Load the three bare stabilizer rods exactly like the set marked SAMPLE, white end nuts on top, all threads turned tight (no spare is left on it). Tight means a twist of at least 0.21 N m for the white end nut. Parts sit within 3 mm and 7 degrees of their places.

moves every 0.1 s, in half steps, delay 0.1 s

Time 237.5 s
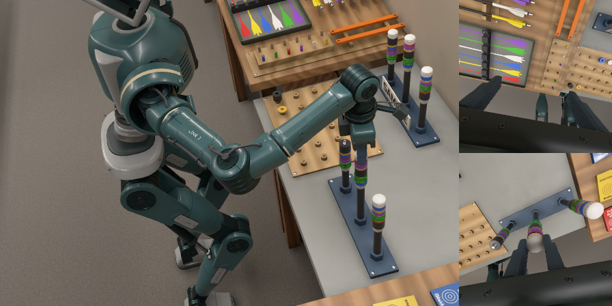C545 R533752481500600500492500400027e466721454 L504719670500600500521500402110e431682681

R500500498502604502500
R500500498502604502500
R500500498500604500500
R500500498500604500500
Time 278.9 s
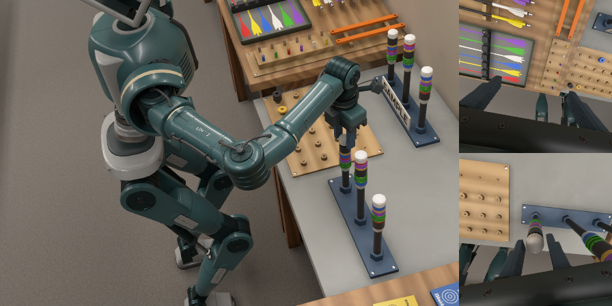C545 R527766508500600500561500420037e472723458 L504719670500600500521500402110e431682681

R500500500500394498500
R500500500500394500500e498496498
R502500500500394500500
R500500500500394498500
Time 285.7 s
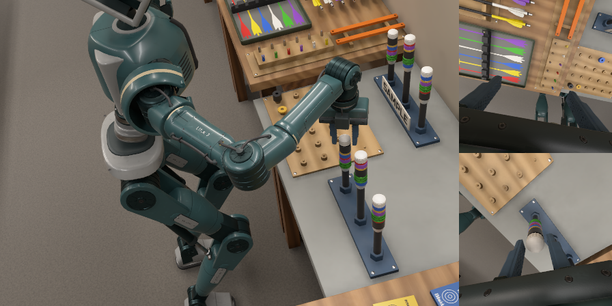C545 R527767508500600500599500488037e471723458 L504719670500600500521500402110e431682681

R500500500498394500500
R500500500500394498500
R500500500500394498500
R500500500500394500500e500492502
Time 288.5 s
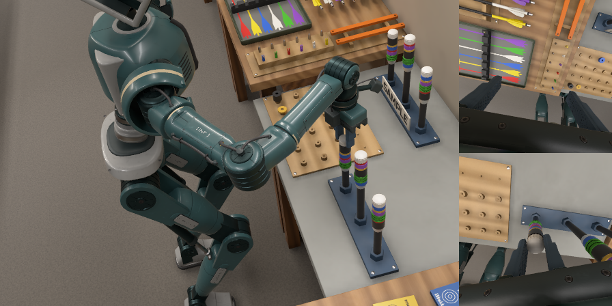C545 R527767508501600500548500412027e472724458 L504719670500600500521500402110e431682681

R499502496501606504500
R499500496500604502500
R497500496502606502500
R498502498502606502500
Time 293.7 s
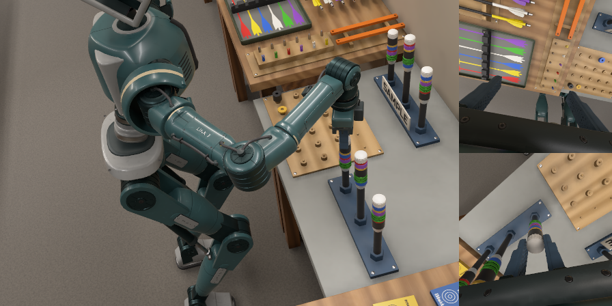C545 R527767508500600501528499596027e472724458 L504719670500600500521500402110e431682681

R502500498500606502500
R501500496500604502500
R501500496500606500500
R501500496500606502500
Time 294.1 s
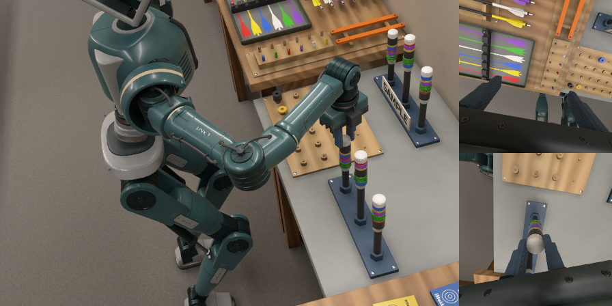C545 R527767508500600501588500548027e472724458 L504719670500600500521500402110e431682681

R501500496500606502500
R499500496500606502500
R499500496498606502500e500490502
R499500496500604502500
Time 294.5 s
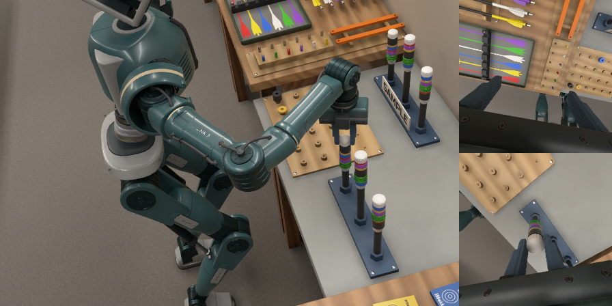C545 R527767508501600501598500481026e472724458 L504719670500600500521500402110e431682681

R499500496500604502500
R499500496500606502500
R499500496500606502500
R499500496503606504500
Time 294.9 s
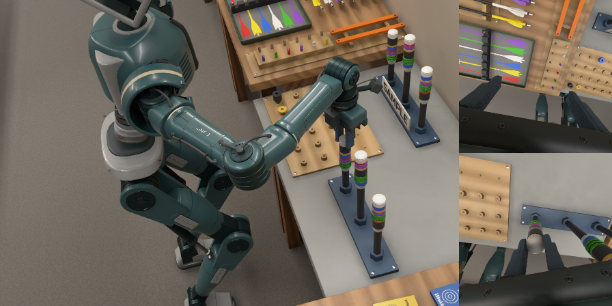C545 R527767508501600500547499412026e472723458 L504719670500600500521500402110e431682681

R499500496502606502500
R500500498502606502500
R500500498502604502500e498494498
R500500498502604502500
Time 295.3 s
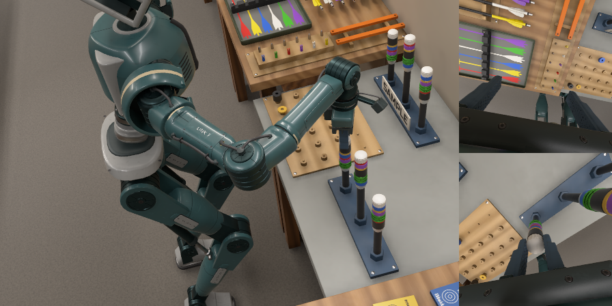C545 R527767508500600500471500404026e472724458 L504719670500600500521500402110e431682681

R499500496502606502500
R500500498500606502500
R500500498500606500500
R500500498500606502500
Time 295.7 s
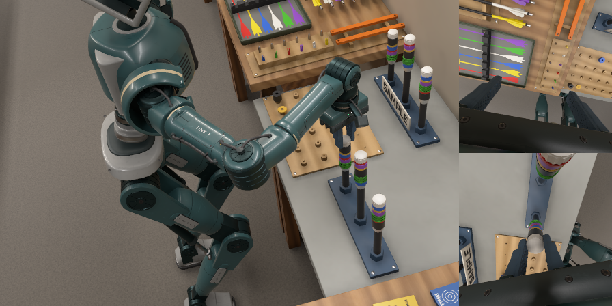C545 R527767508500600500412500453026e472723458 L504719670500600500521500402110e431682681

R500500498500606502500
R500500498500606502500e498494498
R500500498500598502500
R500500498500560502500
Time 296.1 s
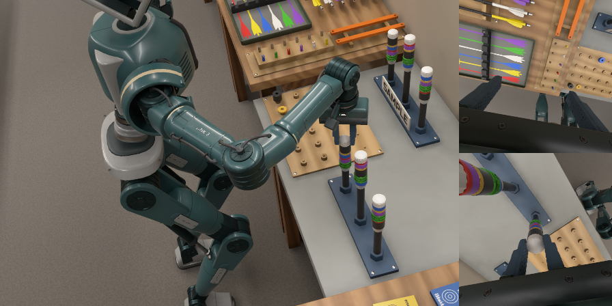C545 R527767508501600500404501529026e472723458 L504719670500600500521500402110e431682681

R500500498500522502500
hold
hold
R500500498500492502511
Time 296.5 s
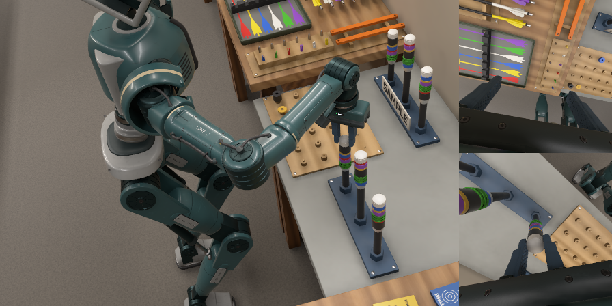C545 R527767508501600500411501546026e472723458 L504719670500600500521500402110e431682681

R500500498500476502500
R500500498500442502500
R500500500500410500500
R500500500500396500500
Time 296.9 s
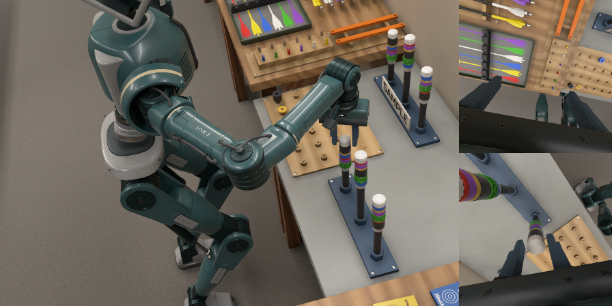C545 R527767508500600500401500517037e472723458 L504719670500600500521500402110e431682681

R500500500500394500500
R500500500500392498500e498496498
R500500500500392498500
R500498500500394498500
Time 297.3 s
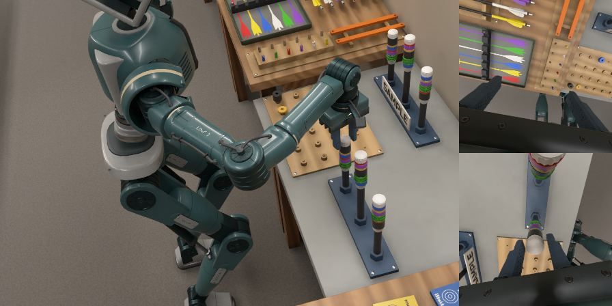C545 R527767508500600500419500441037e472723458 L504719670500600500521500402110e431682681

R500500500500394500500
R500500500500392500500
R500500500500394498500
R500500500500394498500e498496498
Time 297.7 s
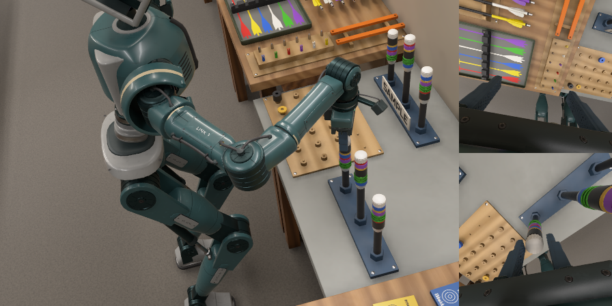C545 R527767508500600500486500401037e472724458 L504719670500600500521500402110e431682681

R500500500500394500500
R500500500500394500500
R500500500500394498500
R500500500500392498500
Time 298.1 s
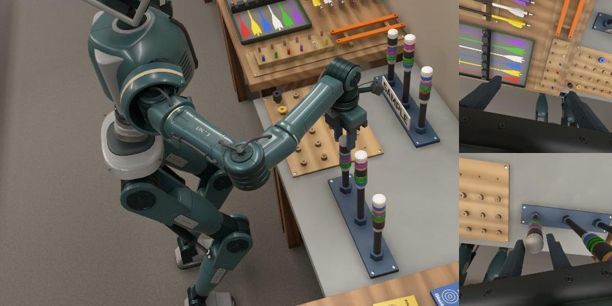C545 R527767508500600500561500421037e472723458 L504719670500600500521500402110e431681681

R500500500500392500500
R500500500500392500500
R500500500500394498500e500496500 Le500500498
R500500500500394498500
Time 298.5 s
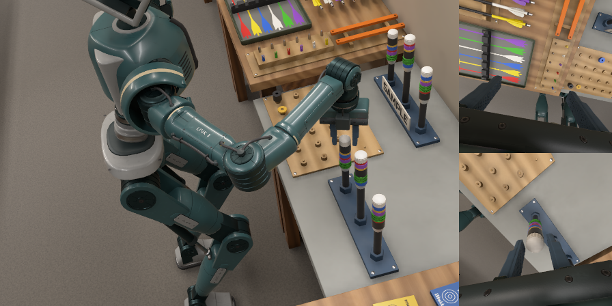C545 R527767508500600500599500489037e472724458 L504719670500600500521500402110e431682681

R500500500500404500477
R500500500500454500500
R500500500500514500500
R500500500500562500500
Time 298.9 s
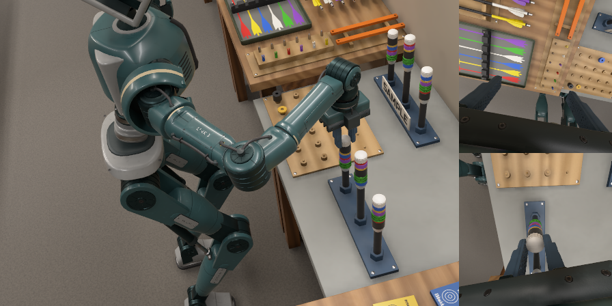C545 R527767508500600500592500540027e472724458 L504719670500600500521500402110e431681681

R500500500500590502500
R500500500500602502500e498494498
R500500500500606502500
R500500500500604502500
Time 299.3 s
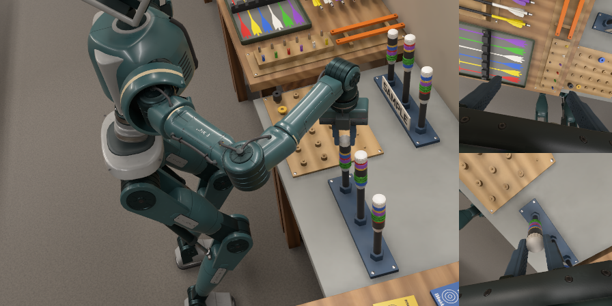C545 R527767508500600500596500472026e471724458 L504719670501600500521500402110e431681681

R502500500500604502500
R502500500502604502500
R502500500502604502500
R502500500502604502500
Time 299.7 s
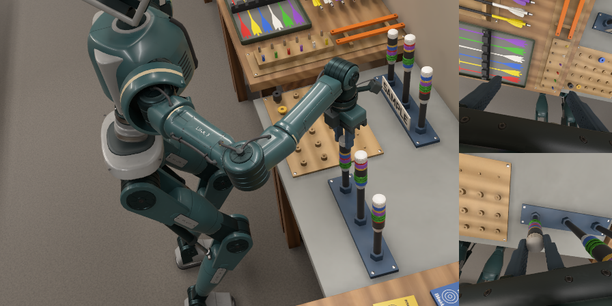C545 R527767508501600499549499413026e471724458 L504719670500600500521500402110e431681681

R504500497502604502500e500494500 Le500500498
R504500497502604502500
R504500497502604502500
R504500497504606501500
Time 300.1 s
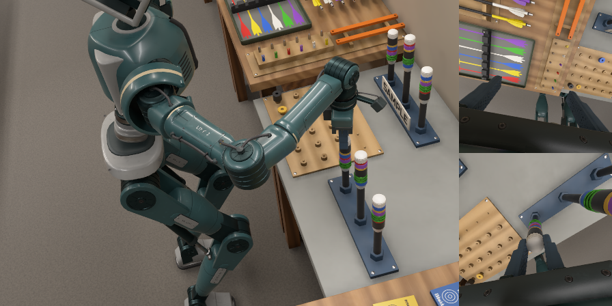C545 R527767508500600499474499403026e472723458 L504719670501600500521500402110e431681681

R503500495502606500500
R503500495502606500500
R503500495502598500500e495494497
R503500495502560500500
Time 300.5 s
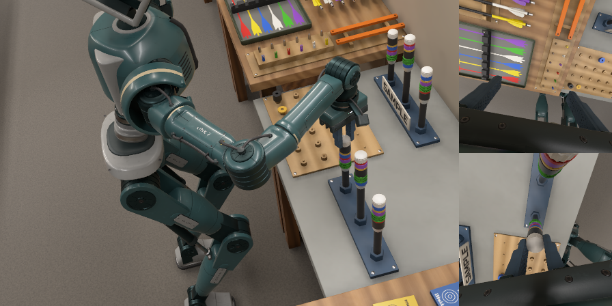C545 R527767508500600500414499449026e472724459 L504719670500600500521500402110e431681681

R501500494502524500500
hold
hold
R501500494500534500500
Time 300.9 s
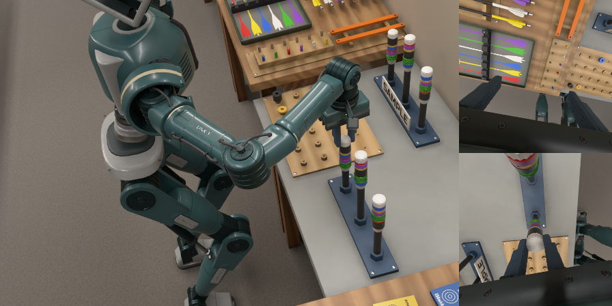C545 R527767508499600500406500466026e472723458 L504719670500600500521500402110e431681681

R501500494500570500500
R501500494500584500500
R501500494500578500500
R501500494500552500500
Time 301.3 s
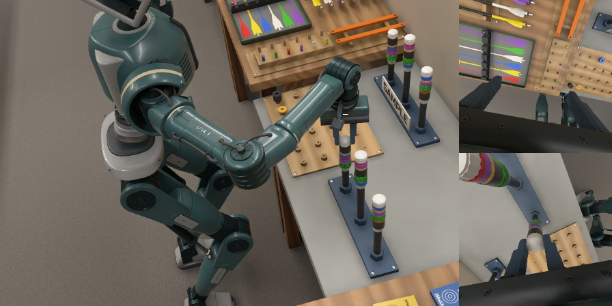C545 R527767508500600500400500506026e472723458 L504719670500600500521500402110e431681680

hold
hold
hold
R500500498500500500500
hold
hold
hold
R500500500
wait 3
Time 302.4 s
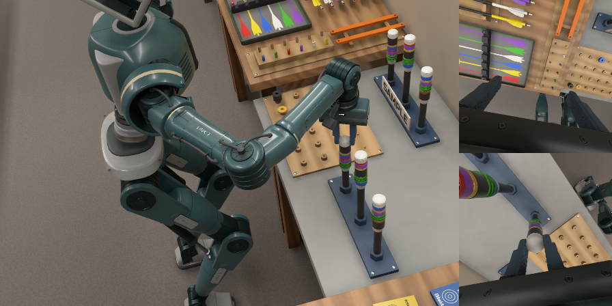C545 R527767508500600500404500527026e472723459 L504719670500600500521500402110e431681680

R500500500500500500518
hold
hold
hold
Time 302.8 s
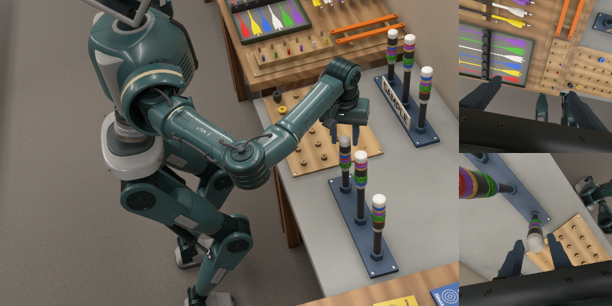C545 R527767508500600500404500527044e472723459 L504719670500600500521500402110e431681680

R500498500
R499486496
R499474496500502498500
R500466502501502496500
